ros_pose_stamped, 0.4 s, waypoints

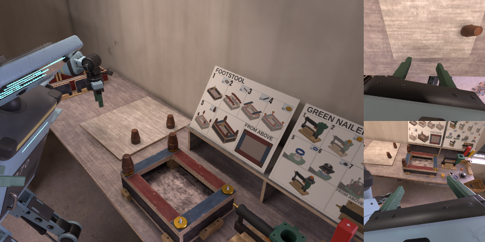R 292 -304 464, 59 59 -56, 80 -53 28, 110. L 195 502 200, 1 -2 -100, 55 -83 2, 64. Base. Camera 725 -757 923, -7 84 -54, 100 8 -1
right_pose: {position: {x: 0.2923, y: -0.3038, z: 0.4639}, orientation: {x: -0.745, y: -0.474, z: -0.458, w: 0.103}}
right_gripper: {position: 0.1100}
left_pose: {position: {x: 0.1953, y: 0.5023, z: 0.1996}, orientation: {x: 0.957, y: 0.290, z: 0.004, w: 0.010}}
left_gripper: {position: 0.0637}
base: {forward: 0.0000, left: 0.0000, turn_left: 0.000}

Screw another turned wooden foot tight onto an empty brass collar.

right_pose: {position: {x: 0.2928, y: -0.3033, z: 0.4642}, orientation: {x: -0.745, y: -0.474, z: -0.458, w: 0.102}}
left_pose: {position: {x: 0.1665, y: 0.5443, z: 0.1385}, orientation: {x: 0.870, y: 0.493, z: 0.001, w: 0.001}}
base: {forward: 0.0001, left: -0.0001, turn_left: 0.000}
